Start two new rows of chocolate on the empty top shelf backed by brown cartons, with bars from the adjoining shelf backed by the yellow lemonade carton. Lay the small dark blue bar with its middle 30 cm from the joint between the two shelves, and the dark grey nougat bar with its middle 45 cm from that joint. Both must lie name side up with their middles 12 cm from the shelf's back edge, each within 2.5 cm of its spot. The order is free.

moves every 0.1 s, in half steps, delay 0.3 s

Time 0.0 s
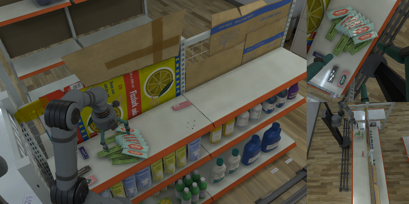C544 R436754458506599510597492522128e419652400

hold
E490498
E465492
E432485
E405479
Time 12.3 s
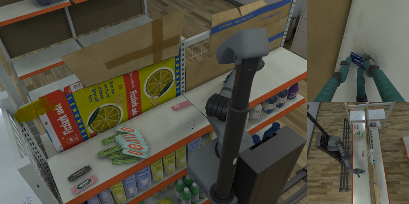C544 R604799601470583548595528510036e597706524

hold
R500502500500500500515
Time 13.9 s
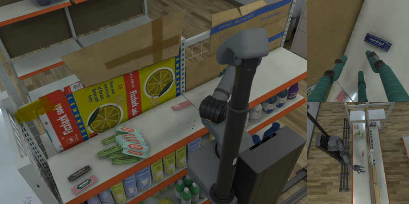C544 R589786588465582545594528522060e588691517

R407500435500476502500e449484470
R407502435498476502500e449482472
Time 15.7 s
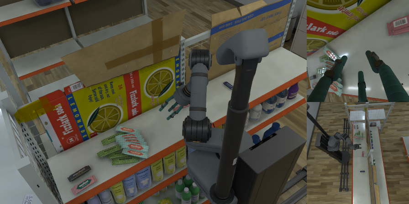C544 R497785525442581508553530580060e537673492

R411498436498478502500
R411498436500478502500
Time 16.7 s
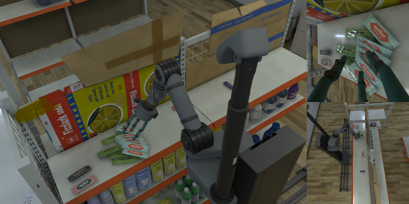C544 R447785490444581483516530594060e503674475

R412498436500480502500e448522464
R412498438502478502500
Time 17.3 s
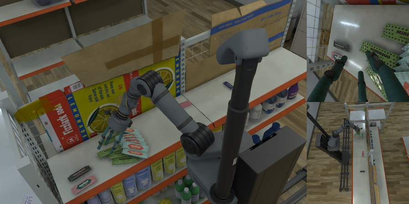C544 R420785470449581471493530595060e484679465

R472498483
hold
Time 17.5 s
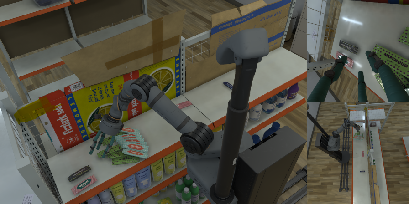C544 R408784462452581466485530594060e478682462

hold
R502500502500500500500
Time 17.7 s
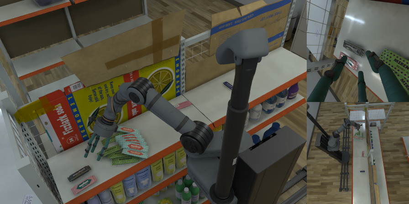C544 R403784459452580464480530593060e475684460

hold
hold
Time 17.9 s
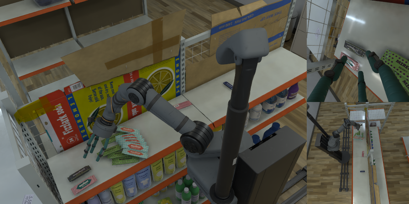C544 R403784459452580464481530593060e474685460

R483506488
R467512474
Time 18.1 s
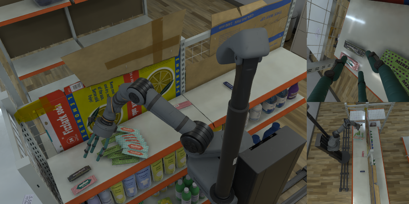C544 R403784459452580464480530593060e474685460

R448520460
R437524453500502500497
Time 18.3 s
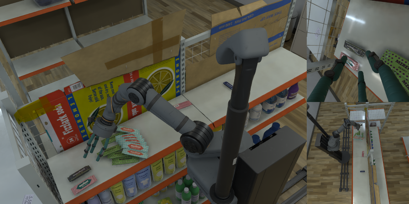C544 R403784459452580464481530593060e474685460

R443528455
R453532467
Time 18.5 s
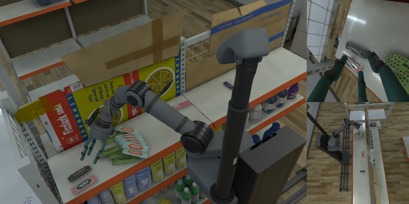C544 R398786455452580464480530593060e472687459

R466536478
R477540487
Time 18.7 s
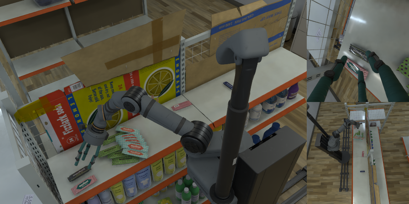C544 R391789450453580464481530593057e468691456

R487538493
R492532495
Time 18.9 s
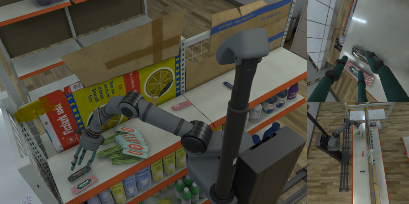C544 R387793446453580464481530593057e465696453

R496518498
R500506500
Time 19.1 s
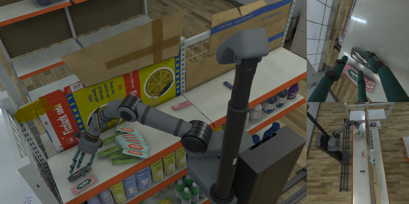C544 R385798445453580464481530593057e463701453

hold
R500500500
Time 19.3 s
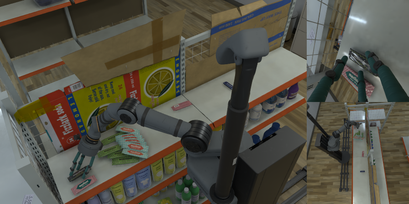C544 R384801444452580464481530593057e462704452

hold
hold
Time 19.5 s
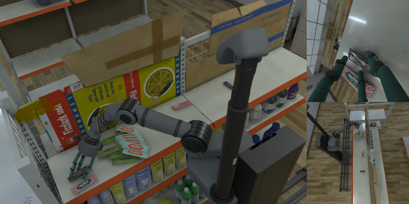C544 R384801444452580464481530593057e462705452

hold
R498500500
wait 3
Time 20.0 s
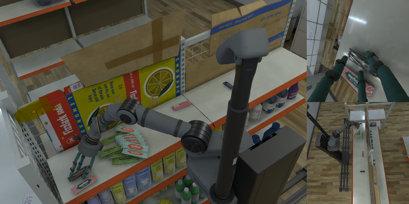C544 R384801444452580465481530594057e462705452

R502502500500500502489
R502502500500500502480
R502502500
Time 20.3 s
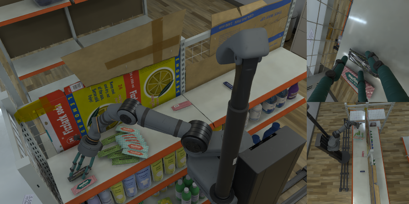C544 R384801444452580465481530593057e462705452

hold
hold
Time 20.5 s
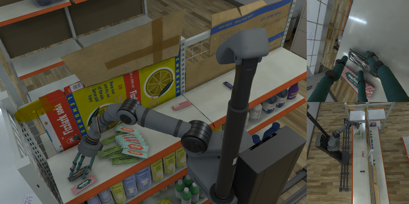C544 R384801444451580464481530593057e462705452

hold
hold
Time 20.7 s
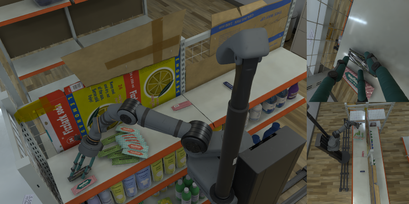C544 R384801445451580464481530593046e462705452

R500496498
R502476496
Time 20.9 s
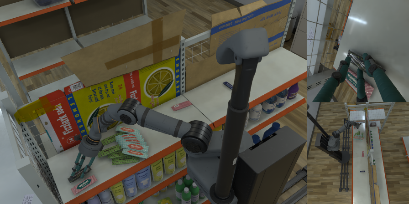C544 R384801445451580464481530593038e462705452

R506452497
R517432506500504500500
R536424516500510498500
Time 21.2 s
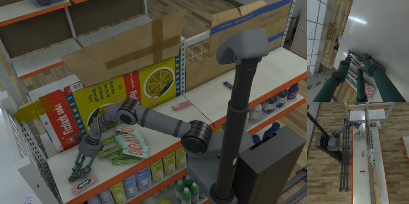C544 R384801444451580464481530593038e462705452

R558444537500516498500
R576474555500522500500e552444506
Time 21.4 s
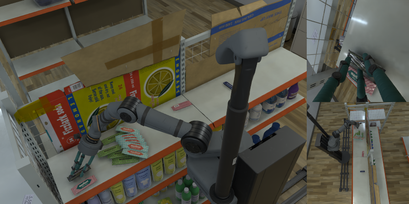C544 R385796444451580465481530594038e463700451

R584494564500526500500e553460508
R586500564500526498500e553468510
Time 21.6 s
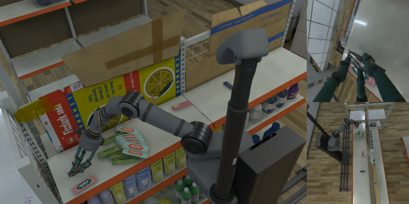C544 R388788446450580467485530594038e467691451

R588500564500526498500
R587502566500528498500
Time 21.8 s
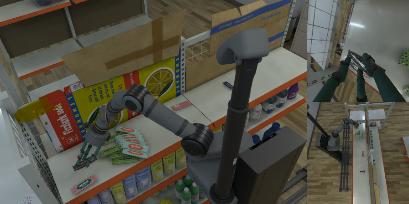C544 R394785450448580470490530595038e472684451

R587502566500528498500
R587502566500526498500
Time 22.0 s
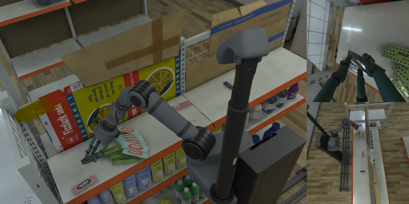C544 R406784458444580477502530595038e478681452

R587502566500526498500
R587502566498528498500
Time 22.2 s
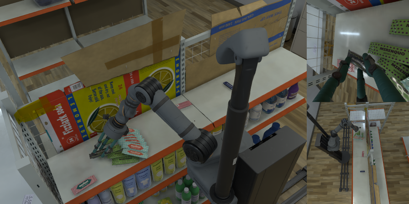C544 R415784465442580483513530595038e485678453

R587502568498528498500
R587500566500526498500
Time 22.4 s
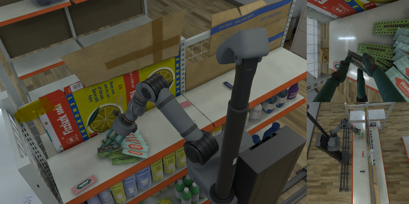C544 R425784472440580489522530593038e491676455

R586500564500526498500
R588500564500528498500
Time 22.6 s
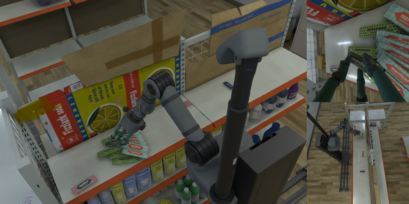C544 R435784479440580495532530590038e497674458

R587502566500528500500
R585500566500526500500e552498518
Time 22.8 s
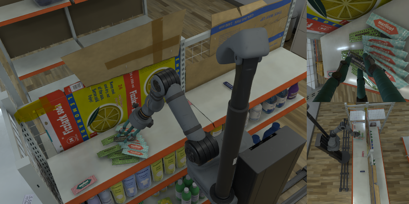C544 R442784485440580499539530587038e502673460

R586500564500526498500e549496515
R586500564500528498500e546500517
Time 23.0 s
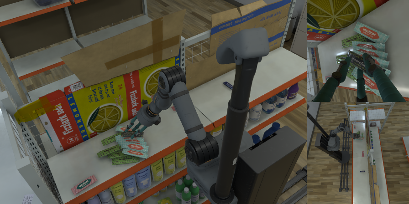C544 R454784494440580507550530581038e508672463

R587500566500528498500
R587500566500528500500
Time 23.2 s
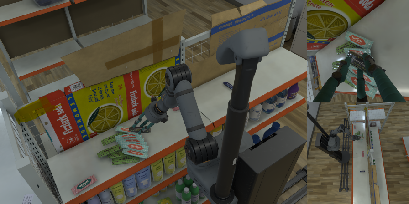C544 R463784501441580513558530576038e514672465

R587498566500526500500
R588500564500526498500
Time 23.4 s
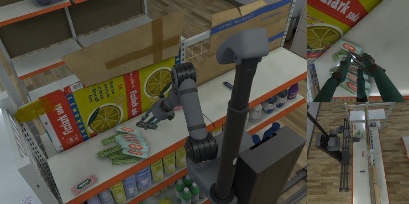C544 R473784508443580519566530569038e520672467

R588500564500528498500
R586498564500528500500
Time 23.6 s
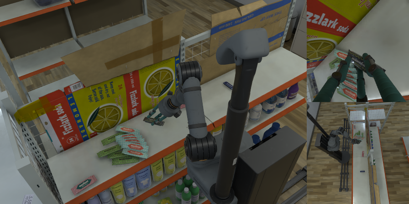C544 R483784515445580525573530562038e525672469

R588498564500528500500
R588500564500528500500
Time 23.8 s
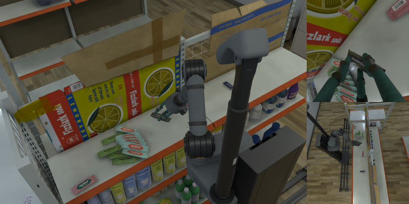C544 R490784520447580529577530556038e530672472

R588500564500526498500e534508518
R586498564500526498500
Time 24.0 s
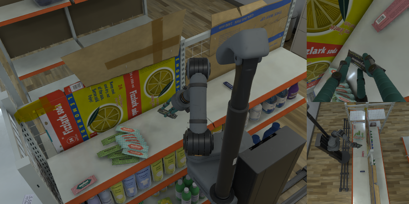C544 R502783529452580536584530545038e534672475

R584498562502528500500
R580498559502526500500
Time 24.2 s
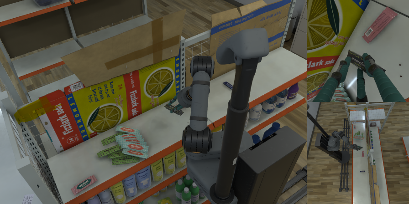C544 R512783536456580541588530536038e539672478

R569500548500522498500
R550500536500516498500
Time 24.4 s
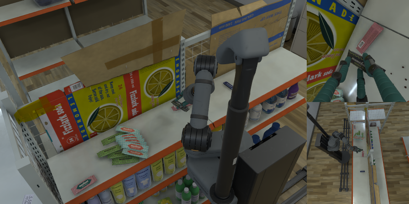C544 R522783543460580545591530527038e542673480

R526498519
hold
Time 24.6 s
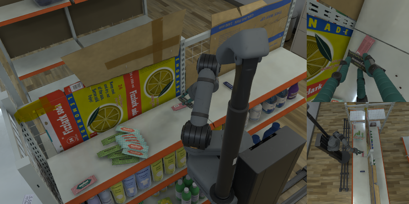C544 R531783549465580549594530518038e546674483

hold
R498500500500502500500
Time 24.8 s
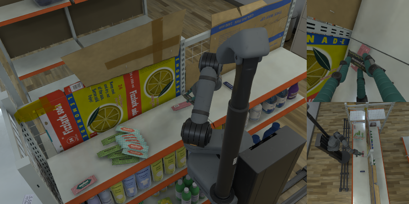C544 R536783553468580550595530513038e548675486

R500500500
hold
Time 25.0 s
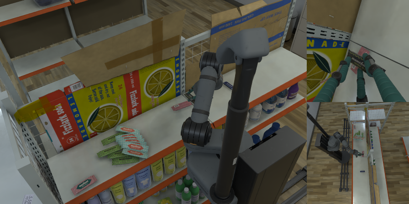C544 R538783554469580551595530512038e548675486

B500496500
B500488500
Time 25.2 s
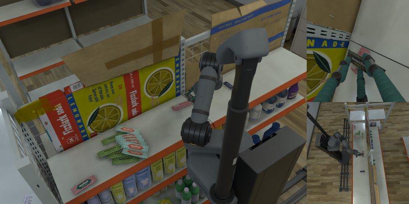C544 R538783554469580551595530511038e548675486

B500478500
B500470500
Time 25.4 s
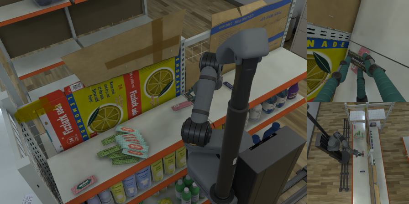C544 R538783554469580551595530511038e548675486

B500462500
B501454500
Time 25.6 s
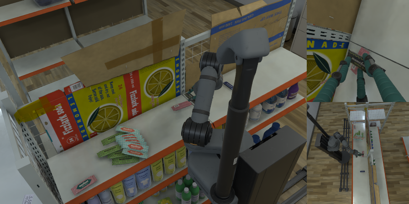C544 R539783555469580551595529511038e550675487

B501448499
B500444499
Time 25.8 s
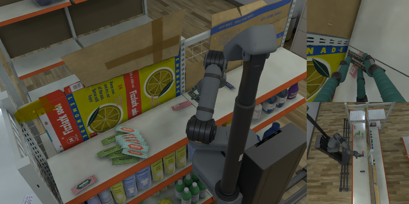C544 R545783559469580551595529511038e555675490

B500439500
B500435500
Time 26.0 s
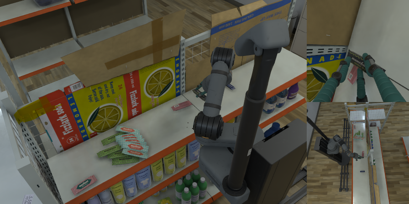C544 R553783564469580551595529511038e564675495

B500433500
B500432499
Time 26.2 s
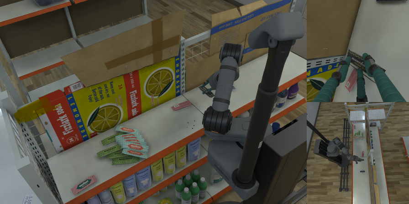C544 R564783571469580551595530510038e575675502

B501432499
B501433500
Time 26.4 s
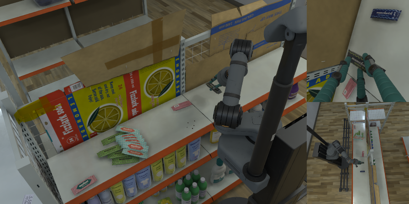C544 R576783578469580551595530511038e587675509

B500436500
B500439500
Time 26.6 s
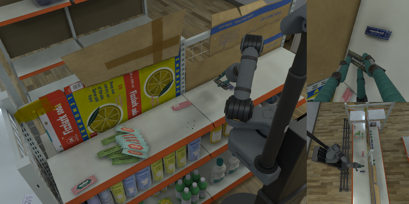C544 R590783586469580551595530510038e600675517

B500444500
B501449500
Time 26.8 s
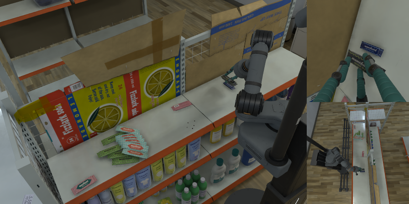C544 R602783594469580551595530510038e613675525

B501456499
B500463499
